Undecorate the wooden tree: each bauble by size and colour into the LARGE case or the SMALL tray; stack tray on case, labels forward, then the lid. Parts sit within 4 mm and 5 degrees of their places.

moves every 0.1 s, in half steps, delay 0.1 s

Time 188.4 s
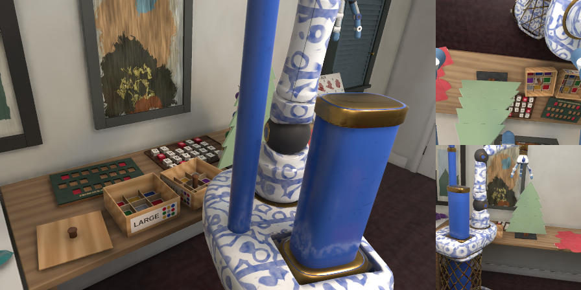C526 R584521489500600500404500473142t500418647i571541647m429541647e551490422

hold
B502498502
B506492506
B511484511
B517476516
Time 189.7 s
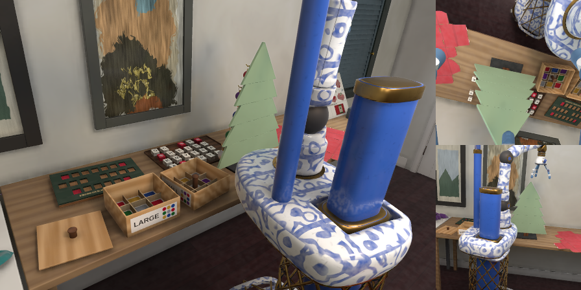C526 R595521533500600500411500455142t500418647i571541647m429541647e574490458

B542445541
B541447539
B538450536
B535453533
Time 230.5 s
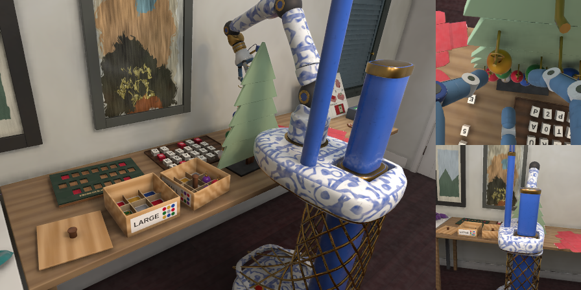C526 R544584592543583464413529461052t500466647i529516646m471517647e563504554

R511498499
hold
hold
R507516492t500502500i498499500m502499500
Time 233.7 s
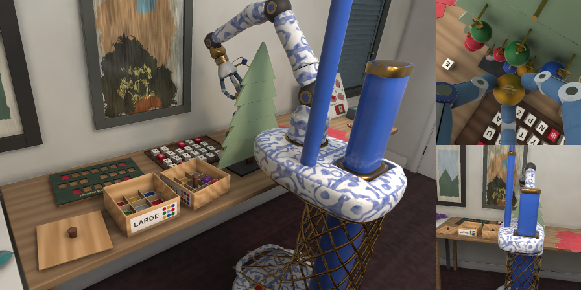C526 R524599583549585482436521426032t500477647i521512646m479512646e552508552

R428550424507456514500t500509496
R433550421507456514500
R437550420507456514500
R438552419508456516500
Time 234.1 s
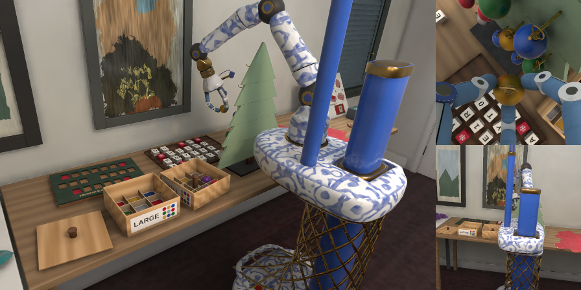C526 R509610567544590501462520410032t500477646i521512646m479512646e545508546

R439554416508456516500
R444552416507456514500
R447554414507456514500
R450554415506458517500
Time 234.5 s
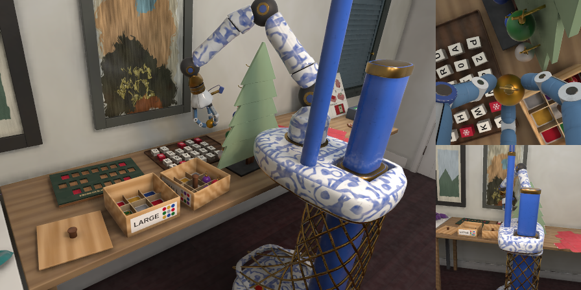C526 R494623548529593521494523403032t500477646i521512646m479512646e536511536

R452556414505456515500
R454558414505456515500
R458560418503458514500
R463556429500462513500
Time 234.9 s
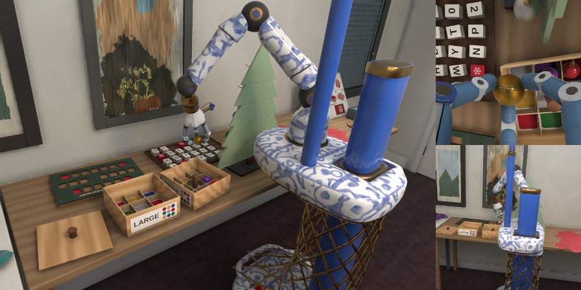C526 R485634532513595530519527406032t500477646i521512646m479512646e529515528

R475548448500470509500
R483540464499480507500
R492524484498490505500t500507497i491494496m508496497
R498508496t500506498i492494497m507497498
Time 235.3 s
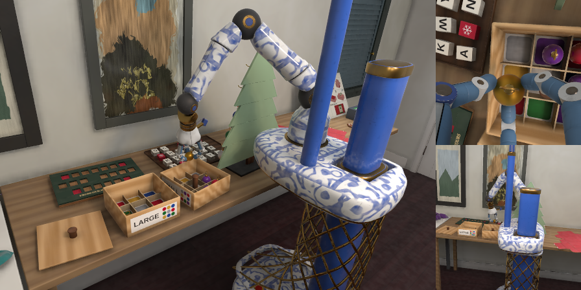C526 R479645519500595531538529412032t500477646i521512646m479512646e523521521

Ri492495497
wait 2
R500498500
hold
R498498501
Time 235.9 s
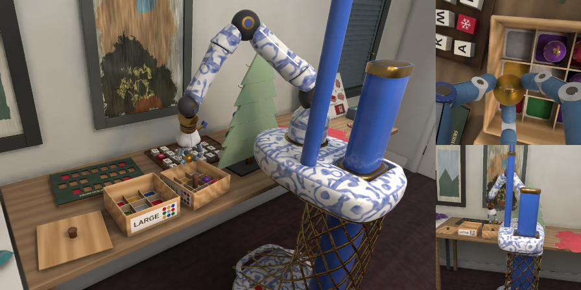C526 R478646519499595531539529412033t500476646i521512647m479512646e523521521

hold
R500498500
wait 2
R502530499
R502562499
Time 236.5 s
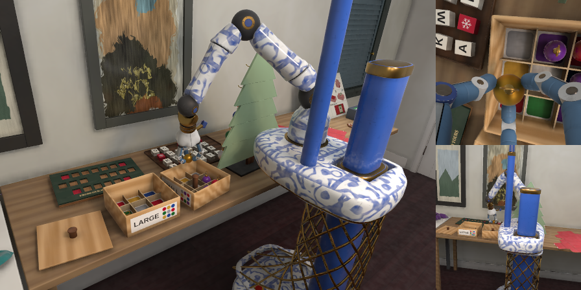C526 R478646519499595531538529412033t500476646i521512647m479512646e523521521

R499576498
R501572497t500507498i491494496m508495497
R502556499t500508497i490493495m509494496
R500536500501498502500t500509497i489493495m510494496
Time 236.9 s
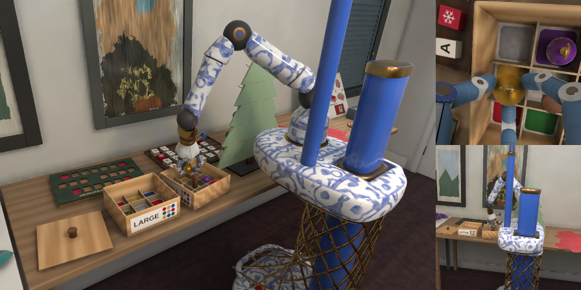C526 R478660518499595531538529412033t500476647i521512647m479512646e516530519

R500516500t500508497i490494496m508495496
R500506500t500506498i492495497m507496497
R500500500
hold
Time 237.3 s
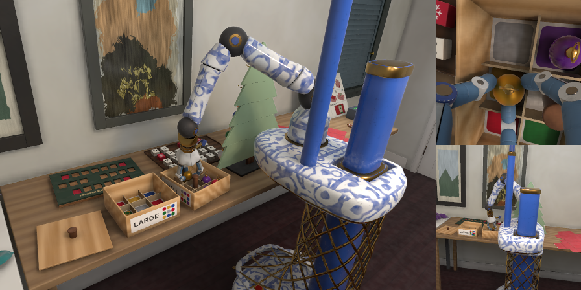C526 R478665518498595531539529413032t500476647i521512646m479512646e514534517

Rt500505498i494496497m505497498
R500502500t500502499i498499499m502499499
R500504500t500499500i501500500m499500500
Rt500499500i501501500m499501500
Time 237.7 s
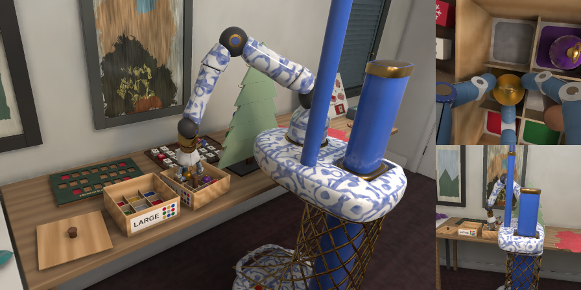C526 R478665518498595531539529413034t500476647i522512646m479512646e514534517

Rt500498500i502501500m498501500
Rt500498500i502502500m498501500
Rt500497500i504503501m497502500
R501492502i504503501m499501500
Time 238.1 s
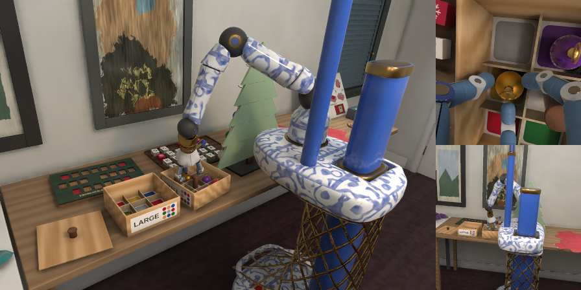C526 R478665518498595531539529413038t500473647i523513646m476513646e514534517

R501478502i504503501
R500454500t500499500i502501500
R504436503499506498500i499500500m499500500
R516430523501524493500
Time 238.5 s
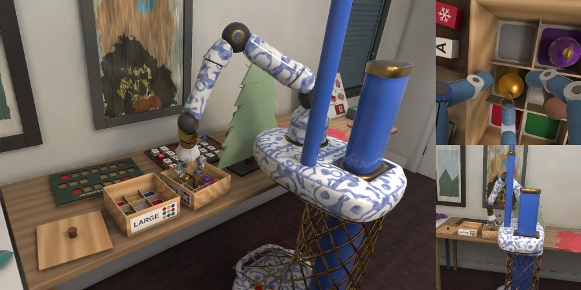C526 R478659518498595531539529412043t500471647i526515647m475514646e516530518

R528434544503542488500
R536440556504552485500
R538446560505556482500
R539448561507556479500
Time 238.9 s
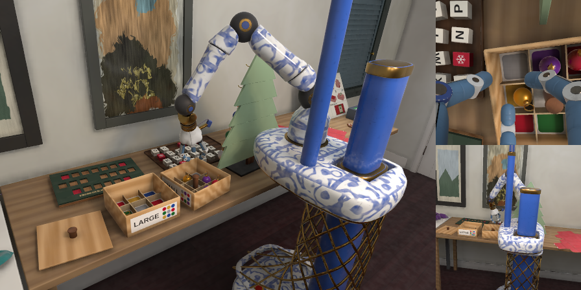C526 R485645528515594531513529405043t500471647i525515647m475514646e522523524

R539450563507554479500
R540450565507554477500
R540448565507554477500
R540448565507554477500
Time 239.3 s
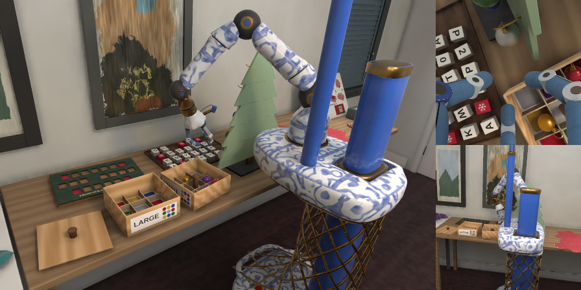C526 R494634541541588524480534408043t500471647i525515647m475514646e525521532

R542448564505554478500
R546446562503556479500
R547446560501556479500
R547446555501556479500
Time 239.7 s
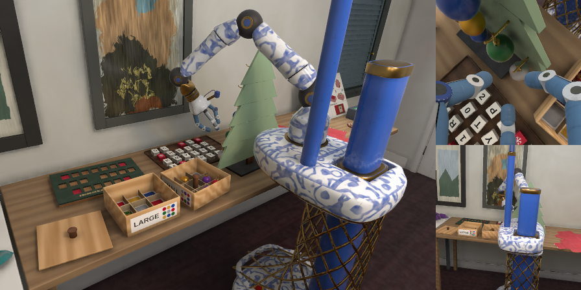C526 R503623553560580506452542423043t500471647i525515647m475514646e528521540

R546446553502556481500
R546450549504554480500
R546456540504550480500
R540468527504540485500
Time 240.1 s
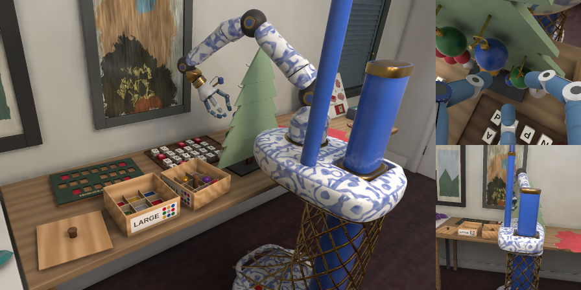C526 R513611563568571482432551447043t500471647i525515647m475514646e532521548

R533480517504528489500
R521490506501514493500
R507496501500504496500
R500500500
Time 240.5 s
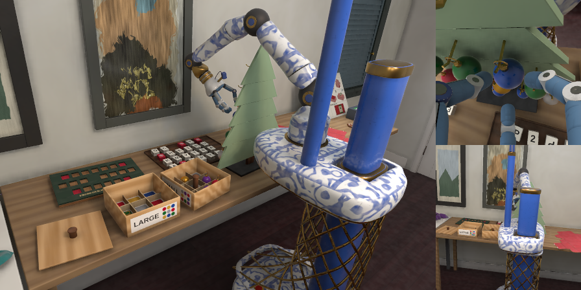C526 R519607566568567471428557461043t500471647i525515647m475514646e535520551

hold
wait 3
R500502500
hold
hold
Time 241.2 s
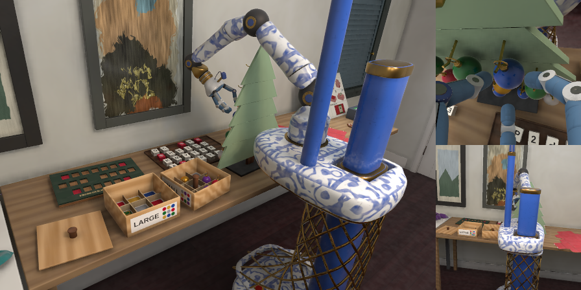C526 R519608566569567471428557461043t500471647i525515647m475514646e535520552

hold
R510508497t500495500i505502500m496503500
R517516494t500493500i506503500m494504500
R522520491
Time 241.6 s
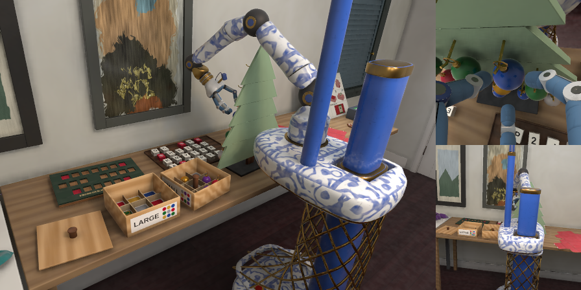C526 R520609566569567471428557461047t500468647i527516647m473515646e535520552

R522520490
R520518490
R515514495
R510508497
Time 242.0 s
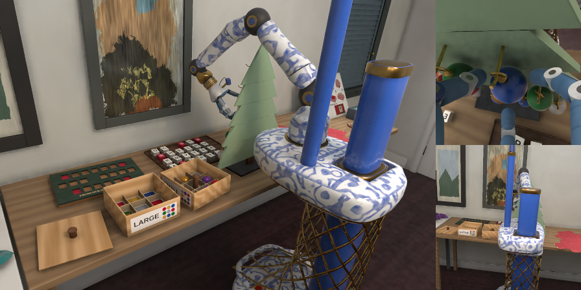C526 R524613564569567471428557460056t500464647i531518647m469518647e536519551

hold
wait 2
R502502499t500506500i495497500m504498500
R504504498
Rt500506500m504498500
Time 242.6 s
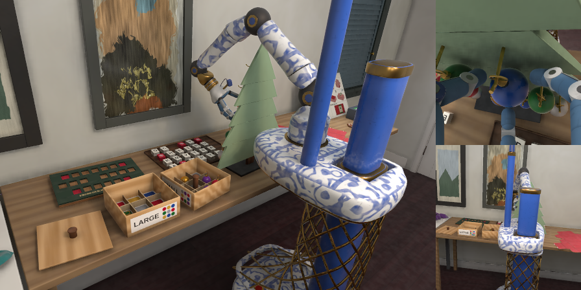C526 R525614563569567471428557460055t500465647i530517647m469518647e536519552

Rt500506500i495497500m504498500
Rt500501500i499500500m504498500
Rm504498500
Rt500500499m504498500
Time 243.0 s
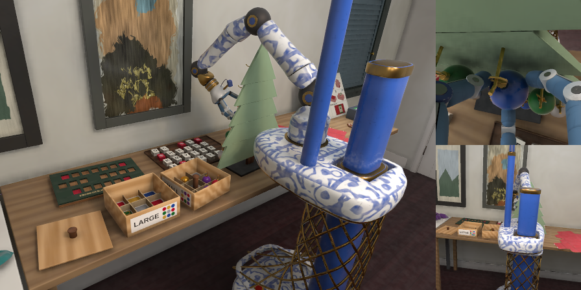C526 R525614563569567471428557460044t500470647i526516647m474515646e536519552

Rt500504499i497498499m501499500
R499496503t500508498i492495497m505497498
R495490507t500511497i488493496m509495496
R487484515t500511496i487492495m511493495
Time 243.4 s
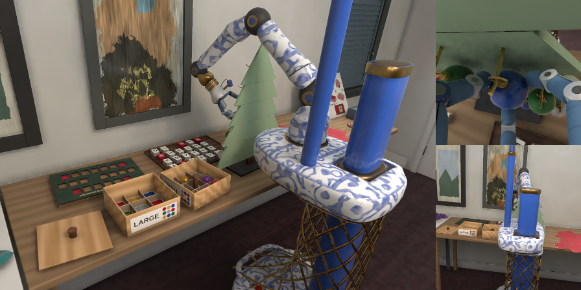C526 R525614563569567471428557460043t500471647i526516647m475515647e536519552

R476484518501500502500
R458496500501494506500
R441510475500486513500t500509497
R427524446501476520500
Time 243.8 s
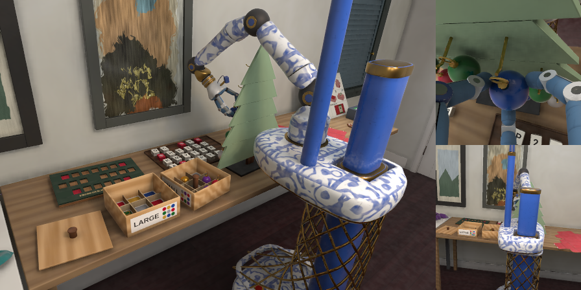C526 R520612566568568472427556460041t500472647i525516647m476514646e535521552

R422532427502472523500
R421536416502468523500
R421538416502468521500
R421540419501466520500
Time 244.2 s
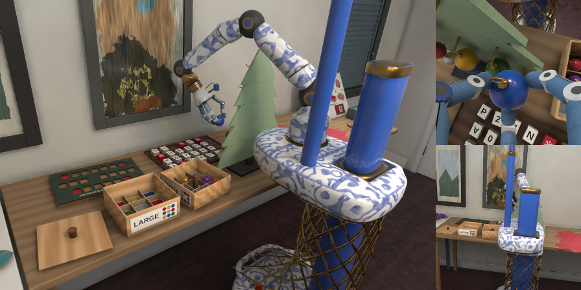C526 R504618552561578486429545446041t500472647i525516647m476514646e529522544

R423540419501464520500
R422538418501462520500
R422538418501462520500
R421538419502462519500
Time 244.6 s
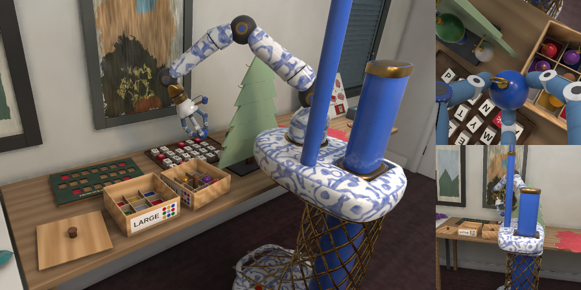C526 R487627535551586501440537428041t500472647i525515647m476514646e521526534

R421536420502462519500
R424534421503460521500
R424534421503460521500
R421534420504460522500m511494495
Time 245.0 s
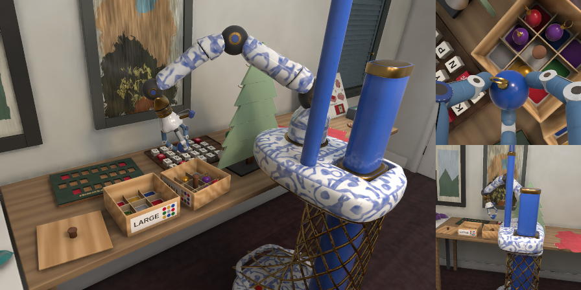C526 R470635518538591515459531414041t500472647i525515647m476514646e514534522

R422534422505462524500
R428530426507464523500
R436528431506466522500
R447526446507474519500
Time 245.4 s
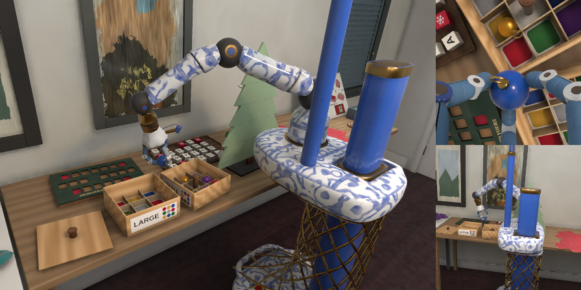C526 R453642501517595526479529407041t500472647i525515647m476514646e510543509

R462520463505482515500
R480510481503490510500
R493504495
hold
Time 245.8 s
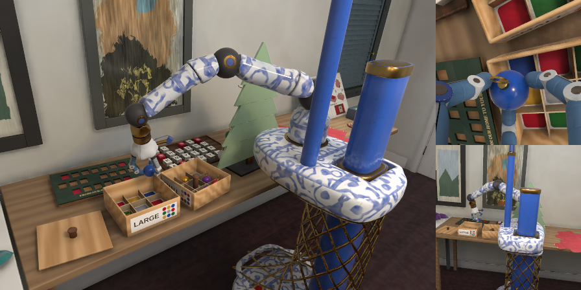C526 R445647492504595531489531406041t500472647i525515647m476514646e508549501

hold
hold
hold
R499528498500498500500
R500560496
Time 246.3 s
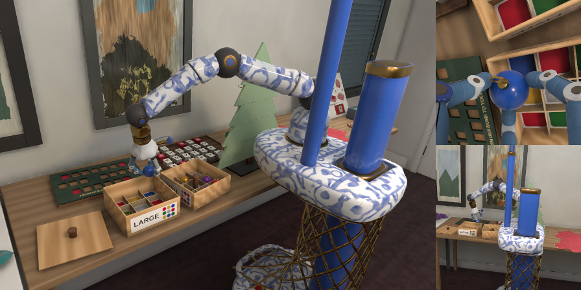C526 R445647492503595531489531405041t500472647i525515647m476514646e509548501

R500574496
R499570498
R500554500
R500536500
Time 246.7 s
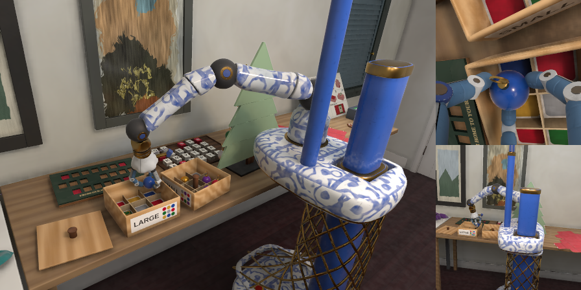C526 R445660492503595531490531405041t500472647i526515647m476514646e506558499

R500518500
hold
hold
hold
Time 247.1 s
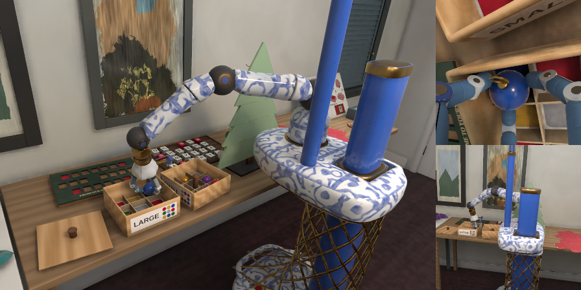C526 R444666492503595531490531405041t500472647i526515647m476514646e506562499

R502502499t500505499i494496498m506497498
R500504500t500501500i499500500m501500500
Rt500499500i501500500m499500500
Rt500499500i501501500m499501500
Rt500498500i502501500m498501500
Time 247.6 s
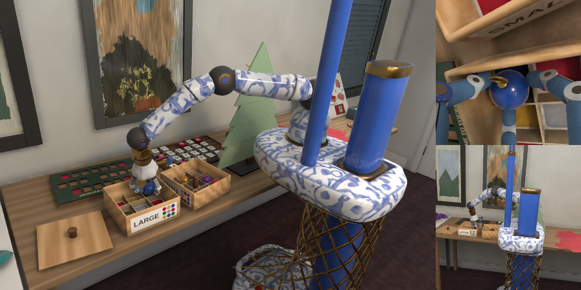C526 R444666492503595531490531405044t500470647i527516647m475515646e506562499

R502500499t500498499i503502500m498501500
R502492499t500497499i504503500m497502500
R500478500m499501500
R501452502500502500500t500498500i501501500m499501500
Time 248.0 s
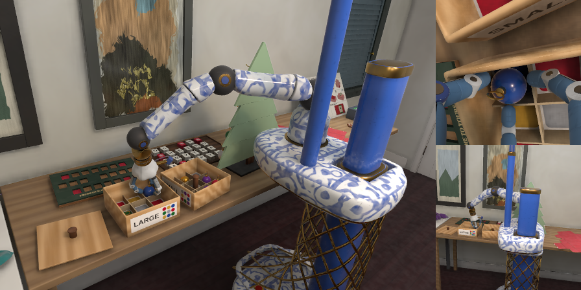C526 R445666492503595531490531405049t500468646i529517646m473516646e506562499

R503434501501506502500i500499500m499500500
R509442500504526505500i499499500
R516460501507546510500
R520474499509556514500
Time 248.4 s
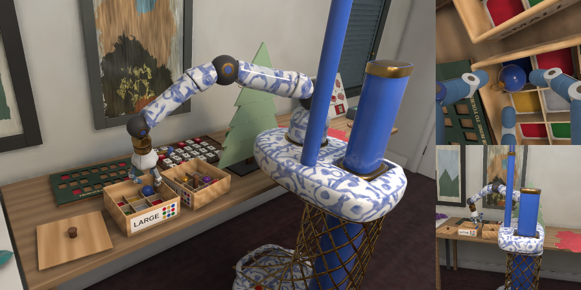C526 R445654492504595532482532407052t500466646i530517646m471517646e507553499

R522480500509560514500
R522484500510560515500
R521486501510558515500
R521486501510558515500
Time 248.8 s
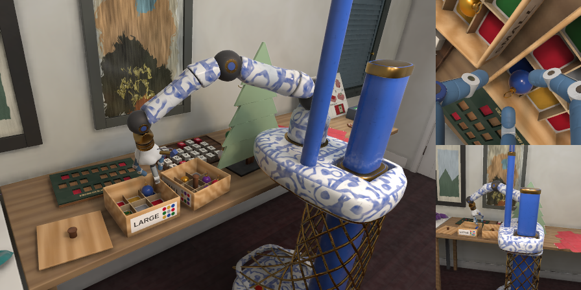C526 R450650492508593535442533426052t500466646i529517646m471517646e509549496

R522488500510558515500
R523490502510558515500
R524490504510558515500
R524492504511558517500
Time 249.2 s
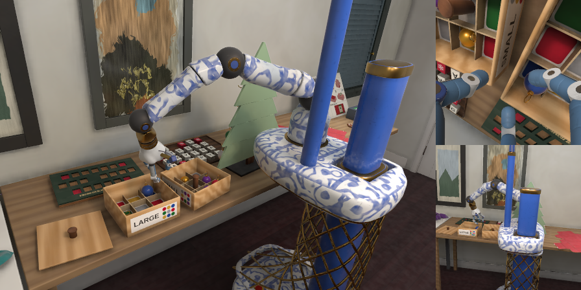C526 R455648492513592537413529459052t500466646i529517646m471517646e511546493

R524492504511558517500
R526494503511558517500
R526494503512558516500
R529496504512558516500
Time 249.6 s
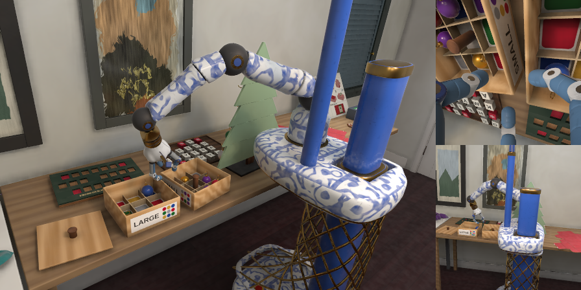C526 R460646493518591538402519502052t500466646i529517646m471517646e513543490

R529496504511558517500
R529496506511558517500
R533498504511558517500
R536500505512558516500
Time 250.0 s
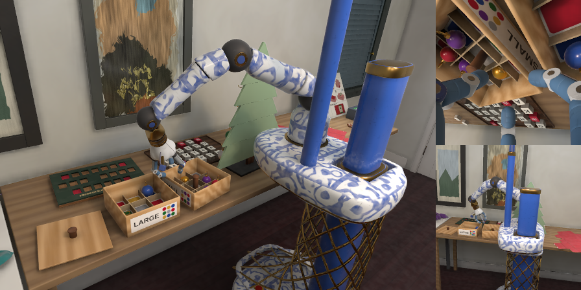C526 R466645494523590537410505544052t500466646i529517646m471517646e515540488

R537500507512560516500
R538502506510558515500
R541504507511558517500
R544504508512558516500
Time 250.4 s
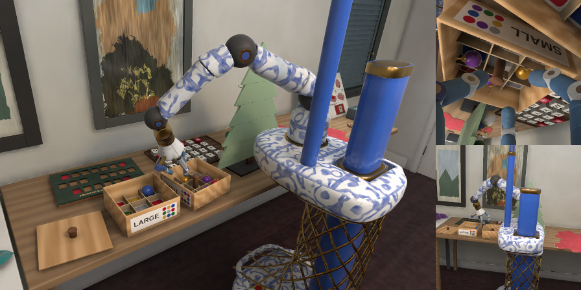C526 R474646495527590533438490578052t500466646i529517646m471517646e518536486

R547506506512560516500
R547506506512558516500
R549508505513558518500
R547508506515554517500
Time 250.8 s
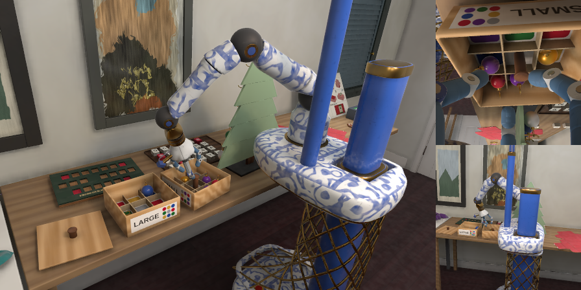C526 R484647497529591529478476595052t500466646i529517646m471517646e522531483

R545510505514550515500
R538510504511540513500
R529510504509528509500
R514506502504516505500
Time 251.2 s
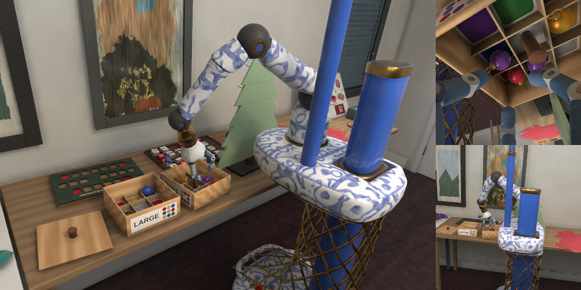C526 R494649498529592528516467593052t500466646i529517646m471517646e526528479

R504502500
hold
hold
Rt500493501i498498501m502499501
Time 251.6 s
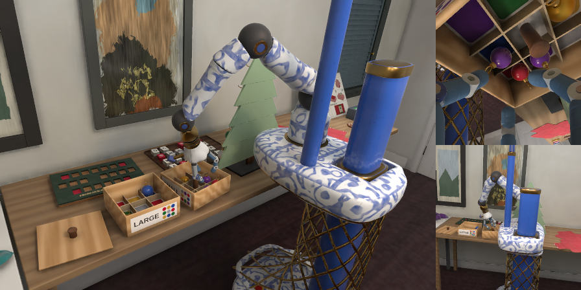C526 R496650498529592527523465591052t500466646i529517646m471517646e527528479

Rt500493500
Rt500493500
Rt500494500i497499501m502499501
Rt500495500i497499501m502499501
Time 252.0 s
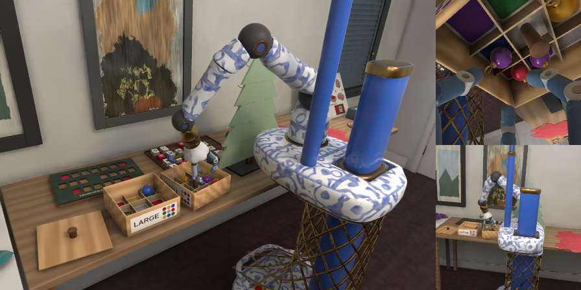C526 R495650498529592527523465591054t500459647i528515647m473516647e527528479

Rm502499501
Ri498499501m502499501
Ri497498501m502498501
Ri497498500m502498501
Ri496497500m503499501
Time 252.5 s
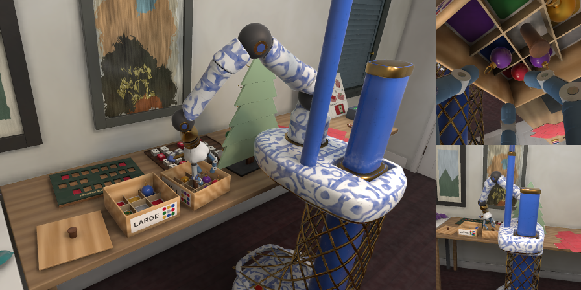C526 R495650498529592527523465591053t500455647i525514649m475515649e527528479

Ri495497499m503499501
Ri495497499
R503500501i495497499m503498500
R504508503i495497499m504497499
